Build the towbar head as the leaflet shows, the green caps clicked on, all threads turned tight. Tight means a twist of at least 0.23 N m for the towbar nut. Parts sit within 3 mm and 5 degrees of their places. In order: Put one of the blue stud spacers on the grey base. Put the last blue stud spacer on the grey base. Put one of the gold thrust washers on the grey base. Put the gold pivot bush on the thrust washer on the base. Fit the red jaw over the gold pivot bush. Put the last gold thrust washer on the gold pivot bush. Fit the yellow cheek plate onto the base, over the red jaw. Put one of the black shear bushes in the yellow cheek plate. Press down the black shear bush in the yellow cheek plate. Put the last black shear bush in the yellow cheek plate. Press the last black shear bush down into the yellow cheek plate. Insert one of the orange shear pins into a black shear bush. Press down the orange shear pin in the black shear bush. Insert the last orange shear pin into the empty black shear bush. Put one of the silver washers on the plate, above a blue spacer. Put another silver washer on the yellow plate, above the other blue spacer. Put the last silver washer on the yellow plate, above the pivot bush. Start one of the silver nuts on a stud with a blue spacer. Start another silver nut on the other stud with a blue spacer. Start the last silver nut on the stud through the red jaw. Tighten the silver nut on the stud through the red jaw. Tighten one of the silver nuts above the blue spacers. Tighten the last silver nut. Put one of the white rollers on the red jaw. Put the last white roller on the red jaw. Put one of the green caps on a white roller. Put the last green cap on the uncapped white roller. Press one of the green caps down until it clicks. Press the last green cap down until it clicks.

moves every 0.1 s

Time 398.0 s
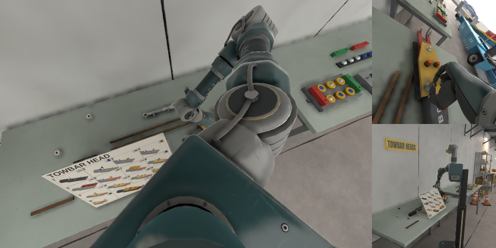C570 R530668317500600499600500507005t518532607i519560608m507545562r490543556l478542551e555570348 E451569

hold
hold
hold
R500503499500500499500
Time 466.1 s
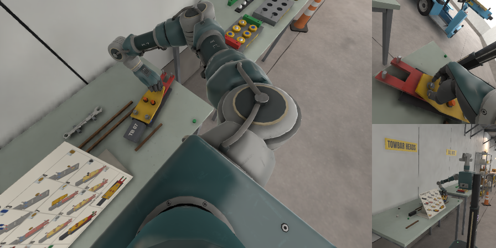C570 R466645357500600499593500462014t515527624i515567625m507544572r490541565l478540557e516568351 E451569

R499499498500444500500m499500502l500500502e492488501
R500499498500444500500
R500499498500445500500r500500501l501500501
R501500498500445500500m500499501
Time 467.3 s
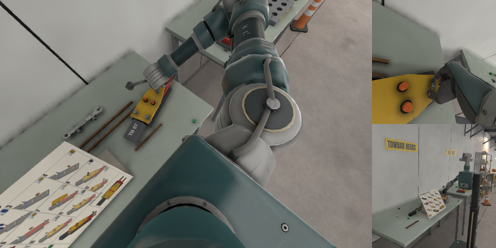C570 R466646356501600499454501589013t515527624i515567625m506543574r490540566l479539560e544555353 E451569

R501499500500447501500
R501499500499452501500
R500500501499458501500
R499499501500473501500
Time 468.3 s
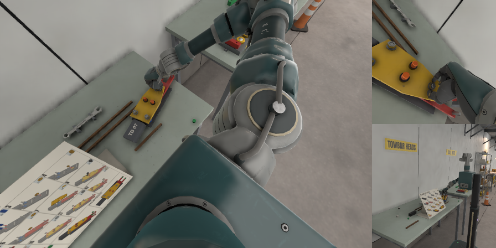C570 R466645356500600500407500538013t515527624i515567625m506543574r490540566l479539560e558551350 E451569

Re504503498
R501499499t500504500i500495500
Rt500504500i500495500
Ri500495500
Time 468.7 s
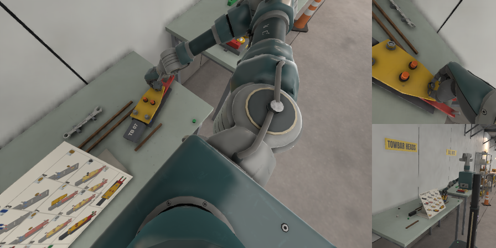C570 R466645357500600500407500538006t515531624i515563626m506543574r490540566l479539560e559552349 E451569

Rt500504500i500500499
Rt500499500i500498499
Rt500506498i501492498r500500499l500500499
Rt501512496i502485496m500500497r500500497l500500498
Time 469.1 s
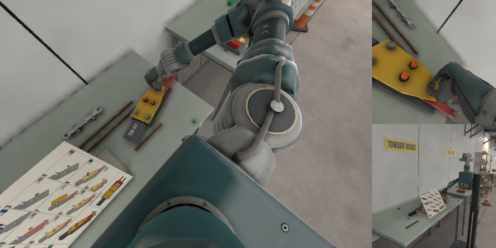C570 R466645357500600500407500538004t515533624i515562626m506543574r490540566l479539559e559552349 E451569

Rt502517494i503481493l501500497
Rm500500497r500500497
Ri503482494m500500497r500500497l501501497
R500499498500508500500i503483494m500500497r500500497
R500499498500525499500m500500497r500500497l500500498
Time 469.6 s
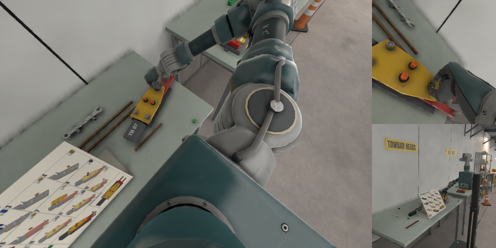C570 R466645357500600500409500541003t515534624i516561625m506544569r490540561l479540555e559553349 E451569

R500499498501540500500t502515495m500500497r500500497l500500498e494520501
R500499498501549500500
R500499498501553500500m500500497r500501497l500501498
R499499498501555500500e456513509
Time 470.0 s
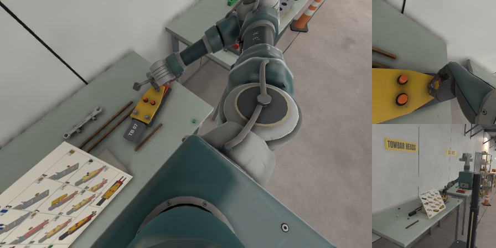C570 R466645356500600499453501588003t515534624i516561625m506544566r491540559l479540553e552561351 E451569

R499499498501556500500m500500497l500501498
R499499498501557499500m500501498r499501499e450511505
R499499498501557499500
R499498498501556499500
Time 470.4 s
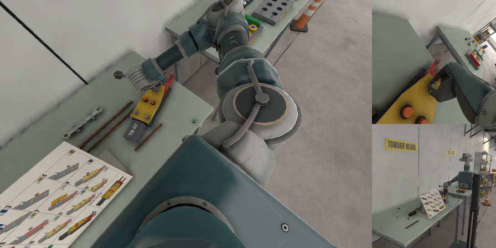C570 R466645357499600500532500595003t515534624i516561625m506545563r490542557l479541551e532566353 E451569

R500499498500556499500m500501499r500501499l500501500
R500499498500556499500e466502497
R500499498500556499500e466485499
R499499498500556499500e471481499
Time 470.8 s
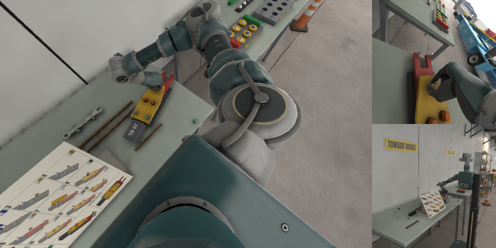C570 R466645357500600500591500542004t515534624i516561625m506545562r490542556l478542551e518567352 E451569

R500499499500556500500e481491498
R500498499501556500500
R500499499501556500500
R500499498500555500500
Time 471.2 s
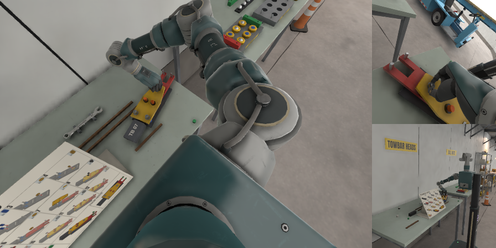C570 R466646357500600500593500463004t515534624i516561625m506546562r490542556l478542551e514567351 E451569

R501499498500555500500
R501499499501555500500
R501499498501555500500e531502503
R501499498501556500500
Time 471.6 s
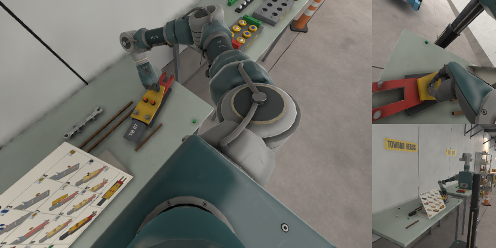C570 R466646357500600500537500407004t515534624i516560625m506545562r490542556l478542551e524569352 E451569

R501499498501556500500
R501500498501555500500
R501500498501555501500
R501500498501556500500
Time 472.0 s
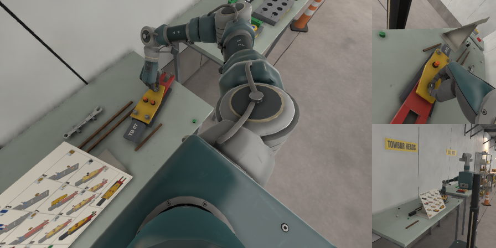C570 R466645357500600500458500409004t515534624i516560625m506545562r490542556l478542551e543568351 E451569

R501499498501553500500
R501499498501535501500
R501499498501514501500
hold
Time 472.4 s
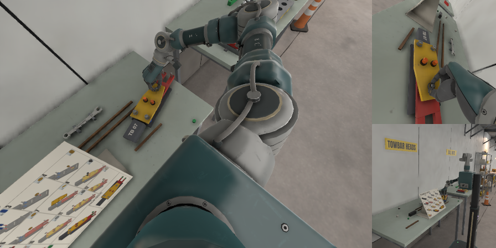C570 R466645357500600500418500442004t514534624i516560625m506545562r490542556l478542551e555565349 E451569

R500499498500500500500
Rt504516495
Rt503513496i502486495
Rt501505499i501495499
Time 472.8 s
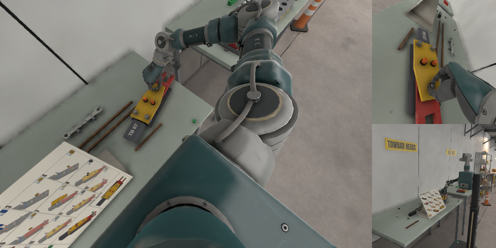C570 R466645357500600500418499442004t515534624i516560625m506545562r490542556l478542551e555565349 E451569

Rt499500500i500501500
Rt500499500i500501500
Rt500498500i500502500
Rt500498500i500502500
Rt500496500i499504500m500500501r500500501l500500501
Rm500499505r500500503l501498503
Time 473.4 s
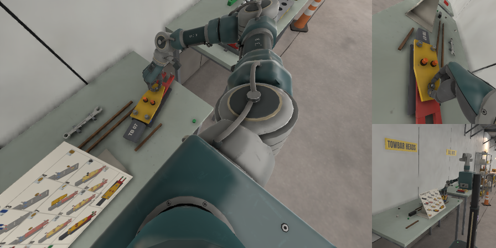C570 R466645357500600500418500442010t514530624i516564626m506545562r490542556l478542551e555565349 E451569

Rt501497500m500498507r500499503l501498505
Rm500499508r500498507l500499503
R500500498500497500500m500500504l500499502
R500500499500480500500m500501503r500500504l500500502
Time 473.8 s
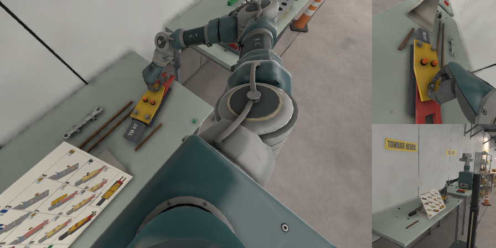C570 R466645357500600500419500441013t515527624i515567626m506544571r490540563l478540555e555565349 E451569

R500499499500459500500m500500502r500500502
R498499499500447500500m500500502r500500502l500500502
R498499499500444500500m500500502l500500502
R499499499500443500500m500500502
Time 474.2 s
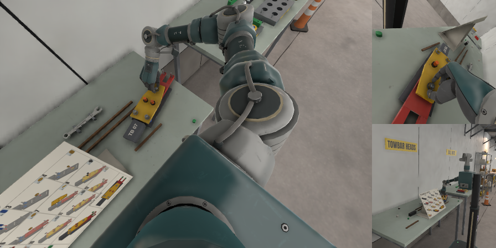C570 R466645357499600500474500403013t515527624i515567626m507544573r490540566l478539558e539569352 E451569

R500499499499444499500
R500499499500444499500l501500501
R500499499500444499500e459494498
R500499498500444499500
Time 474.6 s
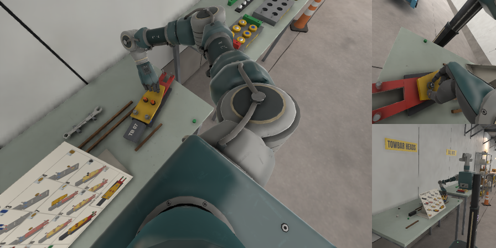C570 R466645357499600500552500415013t515527624i515567626m507544574r490540566l479539559e521570351 E451569

R500498498500444500500
R500499498500443500500
R500499499500444500500
R500499499500444500500
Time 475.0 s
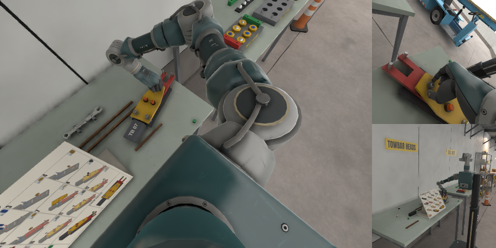C570 R466645357499600499598500480013t515527624i515567626m507544574r490540566l479540559e514566351 E451569

R500499498500445500500
R500499498500445500500
R500500498500445500500
R500499498500444500500
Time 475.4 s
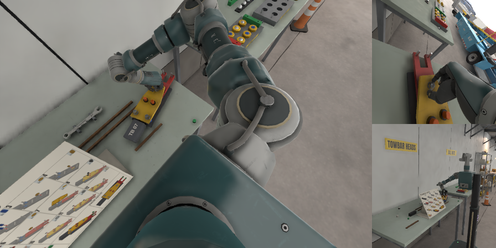C570 R466645357500600500582500557013t515527624i515567626m507544574r490540566l479540559e518561353 E451569

R501499498500444500500e523484504
R501499498500445500500
R500499498500445500500
R500500498499445500500
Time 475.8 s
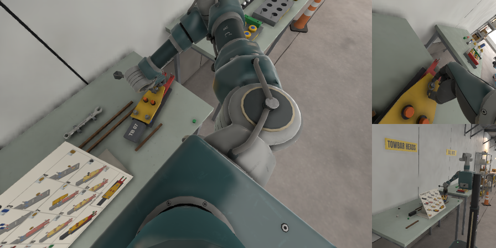C570 R466646356500600500515500599013t515527624i515567626m507544574r490540566l479540559e530556354 E451569

R501500498499445501500e556499496
R501500499499445501500e562504492
R501499500500445501500e558506488
R501500501500449501500
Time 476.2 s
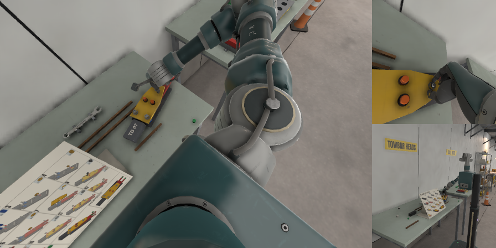C570 R466645356501600499439501579013t515527624i515567626m507544574r490540566l479540559e552555351 E451569

R501500501500454500500
R500500500499463500500
R499500500499480501500
R500500500500494501500
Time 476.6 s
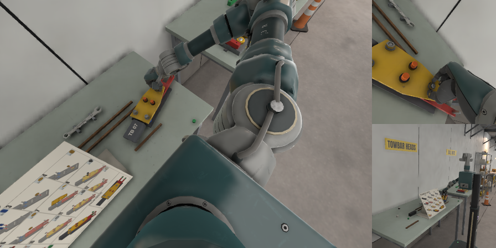C570 R466645356500600500408500538013t515527624i515566626m507544574r490540566l479540559e558552350 E451569

hold
hold
R500500499500500500500i500501499
Rt500502500i500497499
R500499499t500505500i500495500
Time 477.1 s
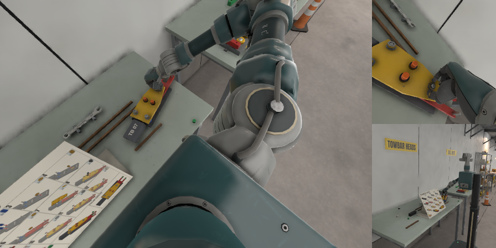C570 R466645356500600500407500538012t515527624i515566625m507544574r490540566l479540559e558552349 E451569

Ri500497500
R501499499t500504500i500496500
Rt500504500i501495500
Rt500504500i500500501
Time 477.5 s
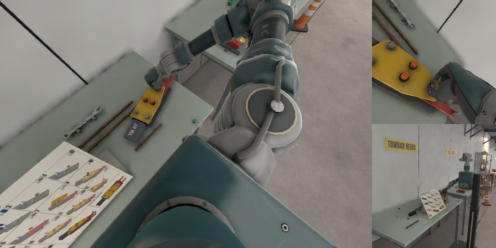C570 R466645357500600500407500538006t515532624i515562626m507544574r490540566l479540559e559552349 E451569

Rt500501500i500498500
Rt500507497i501492497m500500499r500500499l500500499
Rt501513495i502485494m500500497r500500497l500500497
Rt501516494i503483493
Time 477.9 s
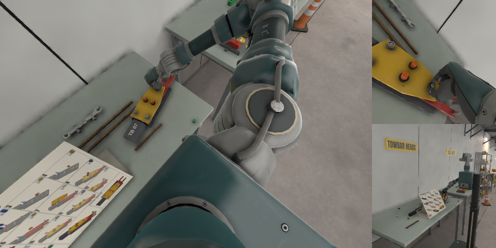C570 R466645357500600500407500538004t515534624i515561625m507544573r490540565l479540558e559552349 E451569

R500499498i503484494m500500497r500500497
Rm500500497r500500497l501501498
R500499498500501500500t502516495m500500497l501501498e504505498
R500499498500512500500m500500497r500500497l500501498e505514497
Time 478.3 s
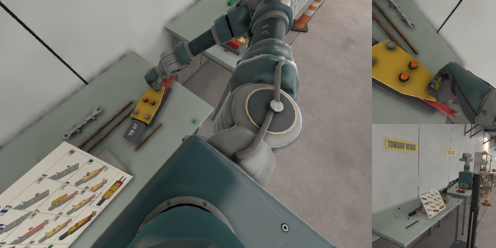C570 R466645357500600500408500538003t515534624i516560625m507544569r490540561l479540555e559553349 E451569

R500499498500524500500
R500498498501522500500m500500497r500500497l500500498
hold
Rm500500497r500501498l500501498
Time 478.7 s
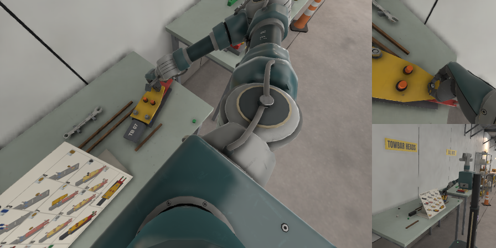C570 R466646356500600500420500560003t515534624i516561625m507544566r490540558l479541553e559558349 E451569

hold
Rm500501497r499501499l500501498
hold
Rt503515495r499501499
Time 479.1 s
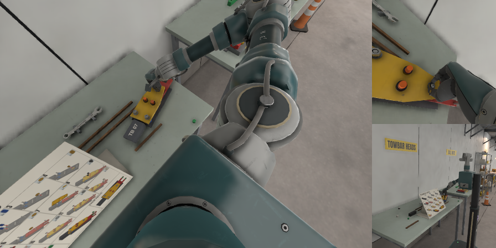C570 R466646356500600500420500560004t515534624i516561625m507545563r490541557l478542551e559558349 E451569

R500498498
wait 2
Rt502509497i501490497
Rt500502500i500498500
Rt500499500i500501500
Rt500499500i500501500
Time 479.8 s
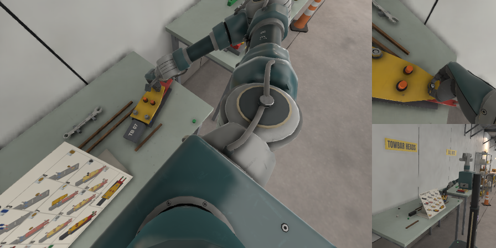C570 R466645356500600500420500560006t515533624i516563626m507545562r490542556l478542551e559558349 E451569

R500499499t500498499i500502499
Rt500498500i500502500
Rt500497500i500503500
Rt500496500i500502500m500499502r500500502l500499501
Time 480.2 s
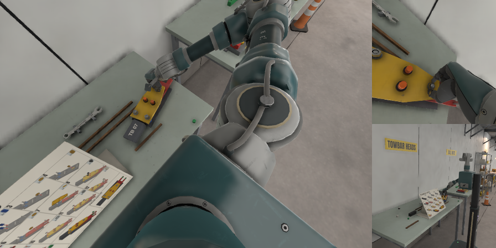C570 R466645356500600500420500560010t515530624i516565625m507545563r490542556l478542551e559558349 E451569

R500500499500498500500m500499507r500500504l500498504
R500500498500491500500i499501500m500498507r500499503l500499503
R501499498500488500500m500499507r500499506l501499505
R501499499500491500500m499500502
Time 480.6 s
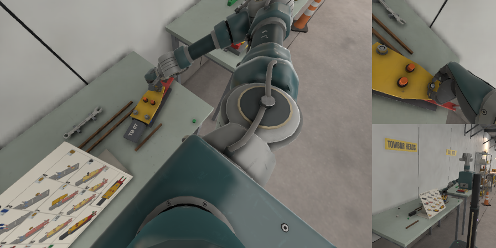C570 R466645356500600500414500550012t515528624i515567625m507543570r490541562l478540555e560557349 E451569

R500499499m499500502r500499505l500500503
Rt500499501m500500502r500500502l500500502
Rm500500502r500500502l500500502
Rm500500502
Rm500501502
hold
Rl501499501
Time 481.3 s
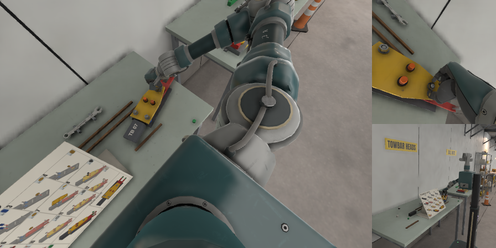C570 R466645357500600500413500549013t514527625i515567625m507544574r490541566l478540559e560557349 E451569

R500500499
R501501499
hold
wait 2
Rt500506500i500496500
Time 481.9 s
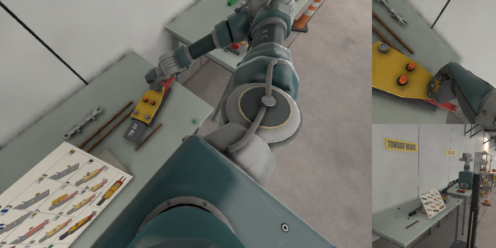C570 R466646357500600500413500549013t514527625i515567625m507544574r490540566l479539560e560557349 E451569

R500500498
Rt500506500i500495500
Rt501506500i501495500
R501500499t501505500i501495500
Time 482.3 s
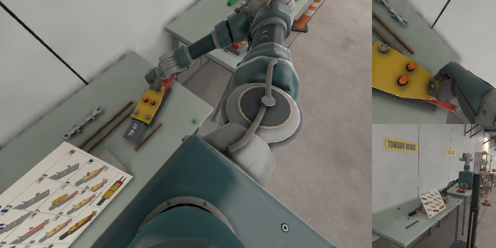C570 R466646357500600500413500549005t515533625i515563626m507544574r490540566l479539560e560557349 E451569

R501500499500503500500t501503499i501497499
R500501498500521500500t501509497i501491497m500500498r500500498l500500498
R500501498500540500500t501515494i502484494m500500497r500500497
R499500498501551500500t502517494i503483494l501500497
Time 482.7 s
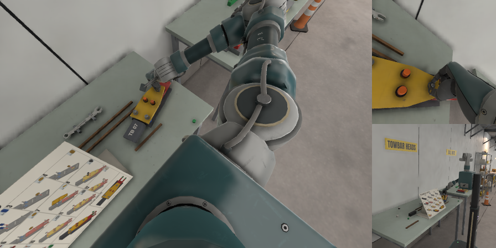C570 R466646357500600499437501578003t514535624i516562625m507544572r490540564l479539558e557559350 E451569

R499499499501553500500i503482494m500500497r500500497l501501497
R499499499501553500500i502483494m500500497r500500497
R500499499501553499500m500500497l501501498
R500499498501553499500t503517494m500500497r500500497l500500498e455514503
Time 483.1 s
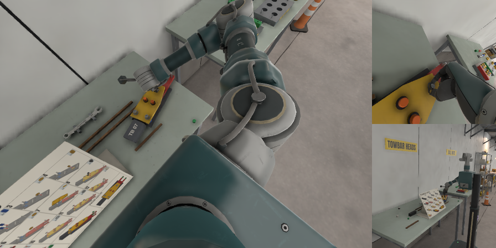C570 R466646357499600499509501600003t514534624i515561625m507544569r490540561l479540555e542567352 E451569

R500499498501549499500
R500499498501531499500m500500497r500501497l500500498
R500499498500513499500
Rt504517494m500500497r500501498l500501498
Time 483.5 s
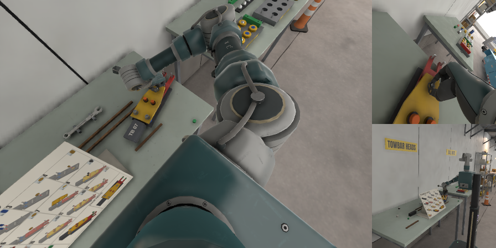C570 R466646356500600500546500589003t514535624i515561625m507544565r490541558l479540553e531570352 E451569

R500499498500500500500
Rm500501498r500501498
hold
Rt503522492i504479492r500501499l500501500
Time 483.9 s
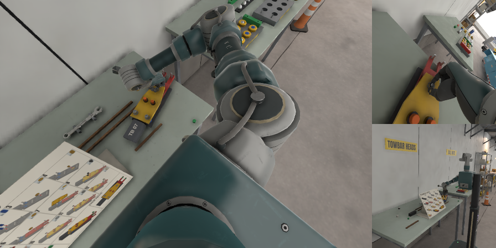C570 R466646356500600500545500589003t515535624i515561625m507545563r490542556l478541551e530570352 E451569

R500500499t505535483i507467483m500500501r500501500
Rt506544474i509458474
Rt507544473i509458473m499500500
R500500499500502500500m500500499
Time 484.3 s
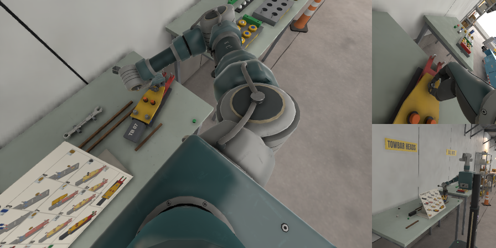C570 R466646357500600500545500589002t515536624i516561625m506545564r490543557l478542552e530570352 E451569

R500500499500512500500i510457473l500500499
R500500500500524500500t507543474r499501499
R500500500501530500500
R501500499501531500500e481499499
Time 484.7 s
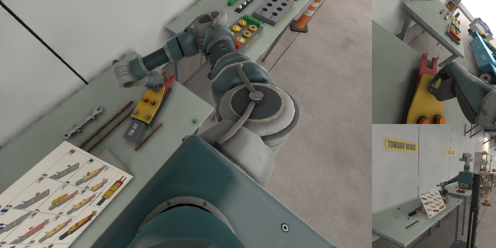C570 R466646357500600500572500569001t514536624i515561625m507545563r490543556l478542551e526573351 E451569

R501500499500531500500e479488501
R501500499500531500500e478484501
R501500499500531500500e481484501
R501500499500530500500e484488500
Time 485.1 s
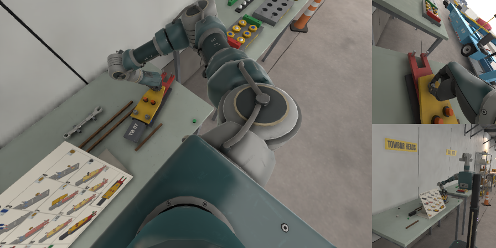C570 R466646357500600500595500530001t514537624i515561625m507545563r489543556l478542551e517566352 E451569

R501500499500530500500e488494499
R501500498500527500500
R501500498500518500500
R501500498499508500500
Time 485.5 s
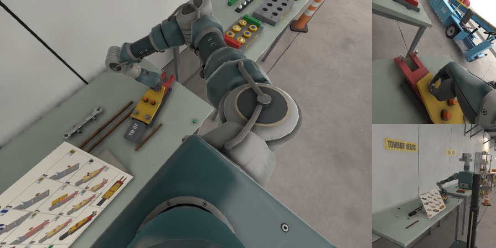C570 R466646357500600500600500498001t513536624i515561625m507545563r489543556l478542551e514565351 E451569

hold
hold
R501500498500504500500
R502500498500508500500
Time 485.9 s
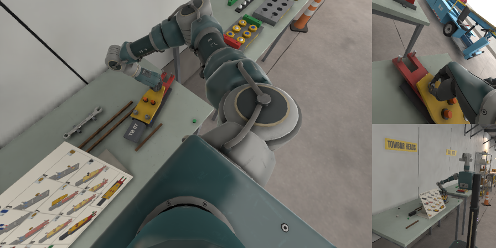C570 R466646357501600500600499493001t514536624i515561625m507545563r489543556l478542551e514566351 E451569

R502500498500510501500
R501500498500510501500
R501500498500511500500t510543474
R501500498500511500500
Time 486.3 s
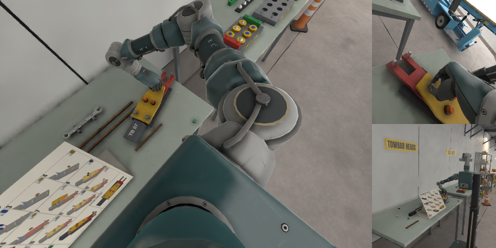C570 R466646357500600500597499477002t514536624i515561625m507545563r489543556l478542551e514567351 E451569

R501500498500510500500
R501500498500508500500
R501500498501505500500
R502500499501503501500
